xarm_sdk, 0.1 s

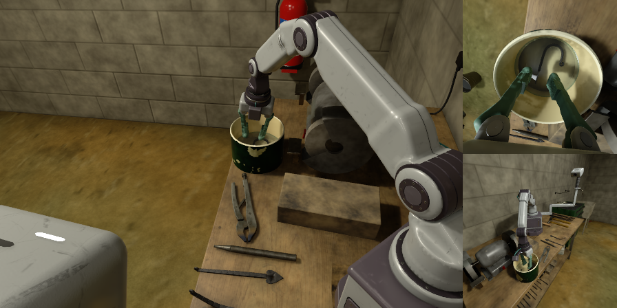R 545 -68 89, 12 3 -99, -70 -71 -10, 29. Camera -63 363 698, 64 -37 -68, -55 -83 -6
arm.set_servo_cartesian([545.3, -67.6, 89.4, -174.0, -3.6, -44.9])
arm.set_gripper_position(245)

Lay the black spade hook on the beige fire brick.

arm.set_servo_cartesian([549.3, -68.0, 48.4, -174.0, -3.6, -44.7])
